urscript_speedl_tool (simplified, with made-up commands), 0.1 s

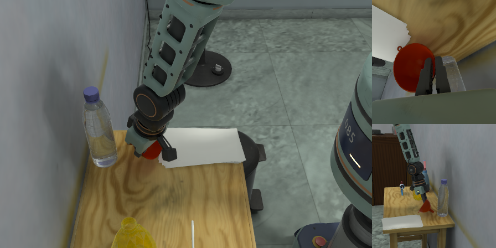R -112 692 613, -27 95 19, -60 -1 -80, 5. Camera 748, 0 69 72, 100 0 0

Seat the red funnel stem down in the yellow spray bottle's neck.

speedl(in_tool([0.076, 0.137, -0.167, -0.30, 0.38, 0.96]), a=5)
rq_move(241)
